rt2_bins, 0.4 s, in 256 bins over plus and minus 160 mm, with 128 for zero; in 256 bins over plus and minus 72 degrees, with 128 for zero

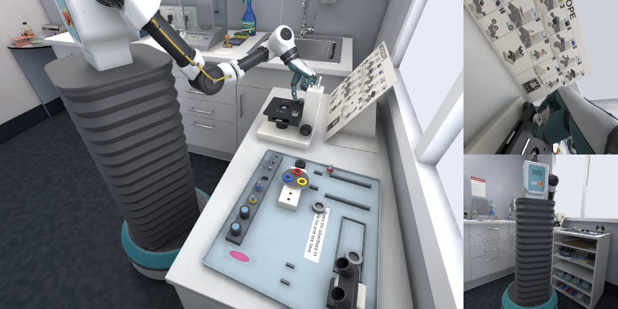R 488 -414 957, -35 -23 -91, 57 -82 -1, 16, tips 14 25 125, 17 67 125, 6 45 63, -10 43 56, -22 42 51. Base. Camera -228 -880 1382, 48 60 -65, 77 -64 -3

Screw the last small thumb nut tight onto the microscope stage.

0 127 129 128 127 128 211 213 129 129 128 127 128 128 128 126 133 128 127 132 128 127 130 128 128 128
